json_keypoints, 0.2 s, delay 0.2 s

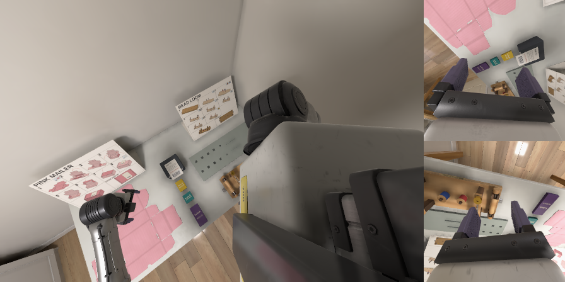R -8 -56 202, 0 0 -100, 48 88 0, 60. L 497 4 328, 0 0 -100, 0 -100 0, 94. Base. Head -86 69. Camera 164 -56 975, 3 -36 -93, -100 -7 0
{"right": {"points": [-7.9, -55.9, 321.5, -27.4, -91.0, 201.5, 11.3, -20.5, 201.5]}, "left": {"points": [497.4, 4.3, 448.3, 497.4, -52.7, 328.3, 497.4, 61.3, 328.3]}, "base": [0.0, 0.0, 0.000], "head": [-1.502, 1.200]}

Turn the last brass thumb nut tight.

{"done": true}
